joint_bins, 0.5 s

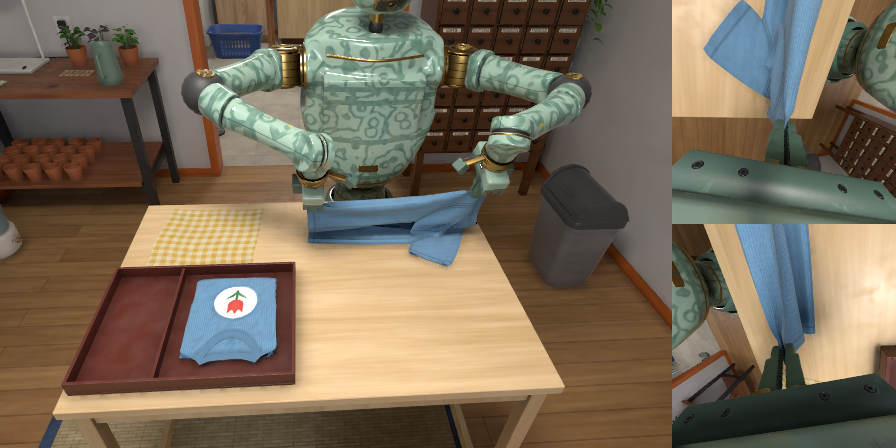R joints 112 36 -107 99 -99 109 -67, 435 -173 866, -42 0 -91, 91 0 -42, 6. L joints 107 42 -93 95 160 -130 13, 452 213 908, -43 0 -90, -90 -1 43, 4. Torso joints 207. Base. Camera 1326 -186 1479, -80 6 -60, 6 100 2

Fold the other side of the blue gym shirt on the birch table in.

117 118 123 104 125 122 116 15 112 115 132 99 112 129 110 0 128 128 128 128
